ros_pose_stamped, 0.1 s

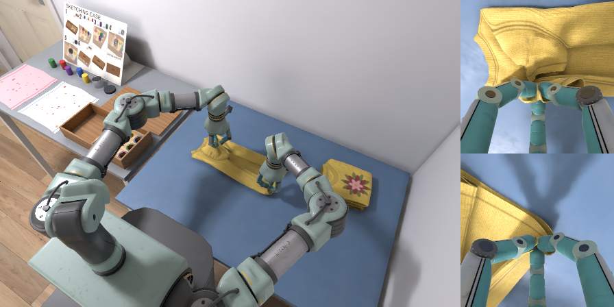R 567 -147 45, 0 0 -100, -100 0 0, 3, tips 0 -11 143, 7 4 142, -7 4 142. L 614 111 90, 0 0 -100, 47 -88 0, 2, tips 0 10 143, 8 -4 143, -8 -3 143. Base. Camera -24 -304 1016, 53 30 -79, 50 -86 1
right_pose: {position: {x: 0.5668, y: -0.1474, z: 0.0447}, orientation: {x: -0.708, y: 0.706, z: 0.001, w: 0.001}}
right_gripper: {position: 0.0025}
right_thumb: {thumb_x: 0.0000, thumb_y: -0.0112, thumb_z: 0.1434}
right_index: {index_x: 0.0074, index_y: 0.0041, index_z: 0.1423}
right_middle: {middle_x: -0.0071, middle_y: 0.0040, middle_z: 0.1421}
left_pose: {position: {x: 0.6141, y: 0.1114, z: 0.0896}, orientation: {x: 0.970, y: 0.243, z: 0.000, w: 0.000}}
left_gripper: {position: 0.0022}
left_thumb: {thumb_x: 0.0000, thumb_y: 0.0100, thumb_z: 0.1433}
left_index: {index_x: 0.0080, index_y: -0.0037, index_z: 0.1426}
left_middle: {middle_x: -0.0080, middle_y: -0.0029, middle_z: 0.1428}
base: {forward: 0.0000, left: 0.0000, turn_left: 0.000}

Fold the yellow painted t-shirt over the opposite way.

right_pose: {position: {x: 0.5596, y: -0.1468, z: 0.0484}, orientation: {x: -0.708, y: 0.706, z: 0.001, w: 0.001}}
right_gripper: {position: 0.0100}
right_thumb: {thumb_x: 0.0000, thumb_y: 0.0066, thumb_z: 0.1322}
right_index: {index_x: -0.0145, index_y: -0.0078, index_z: 0.1260}
right_middle: {middle_x: 0.0138, middle_y: -0.0081, middle_z: 0.1258}
left_pose: {position: {x: 0.5956, y: 0.1118, z: 0.1008}, orientation: {x: 0.970, y: 0.243, z: -0.001, w: 0.000}}
left_gripper: {position: 0.0127}
left_thumb: {thumb_x: 0.0000, thumb_y: -0.0079, thumb_z: 0.1322}
left_index: {index_x: -0.0149, index_y: 0.0083, index_z: 0.1254}
left_middle: {middle_x: 0.0160, middle_y: 0.0090, middle_z: 0.1247}
base: {forward: 0.0002, left: 0.0000, turn_left: 0.000}
